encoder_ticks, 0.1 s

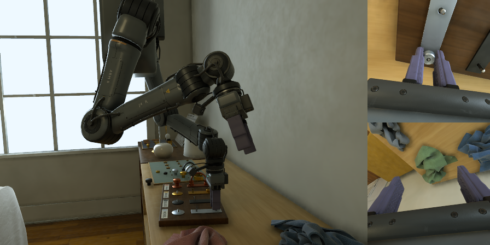R joints -24 5 30 139 -1 -99 0, 285 -480 327, 21 -39 -90, 42 86 -27, 94. L joints 12 -8 -58 65 -27 -77 84, 282 -128 50, 0 0 -100, 0 100 0, 21. Torso joints 603. Base. Camera 77 -1115 448, 10 99 -9, 99 -10 -3
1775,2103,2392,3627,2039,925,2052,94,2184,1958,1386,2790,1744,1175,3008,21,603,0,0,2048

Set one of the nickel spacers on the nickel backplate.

1776,2102,2392,3627,2039,925,2052,94,2187,1957,1380,2777,1751,1187,3006,0,603,0,0,2048
